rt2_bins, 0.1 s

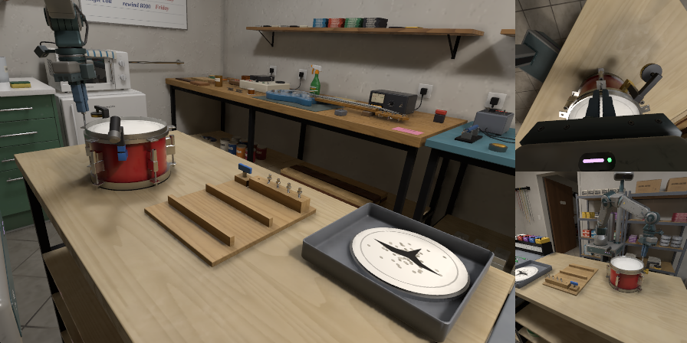R 389 486 191, 4 -4 -100, 69 72 0, 5. Base. Camera 198 -491 381, 60 70 -37, 77 -63 6

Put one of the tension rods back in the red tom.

0 128 128 122 128 128 128 254 128 128 128
